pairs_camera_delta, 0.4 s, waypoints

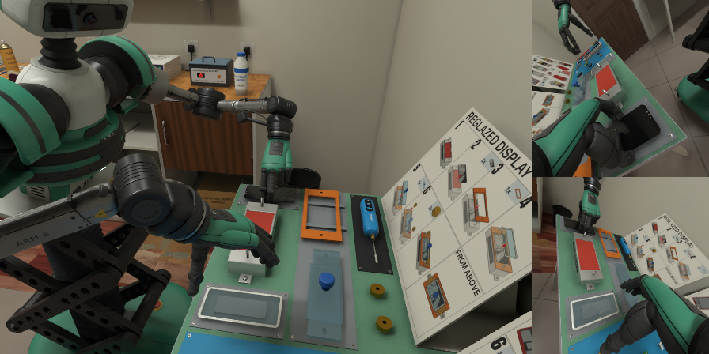R -58 142 533, 0 86 51, 79 -31 52, 96, tips 15 -12 123, 21 106 124, 4 106 125, -13 107 122, -28 104 102. L 11 38 921, 0 86 50, 14 -50 86, 61, tips 15 -9 125, 24 -85 126, 6 -85 126, -10 -41 59, -21 -40 53. Base. Camera 513, 1 -86 -51

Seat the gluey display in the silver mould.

R: position x=+0 y=+0 z=+0 thumb thumb_x=+0 thumb_y=+0 thumb_z=+0 index index_x=+0 index_y=+0 index_z=+0 ring ring_x=+0 ring_y=+0 ring_z=+0 | L: position x=+0 y=-20 z=-12 grip=-15 thumb thumb_x=+0 thumb_y=-6 thumb_z=+0 index index_x=+0 index_y=+2 index_z=+0 middle middle_x=+0 middle_y=+4 middle_z=-1 ring ring_x=+0 ring_y=-1 ring_z=-1 little little_x=+0 little_y=-1 little_z=-1 | base forward=+0 left=+0 turn_left=+0.0
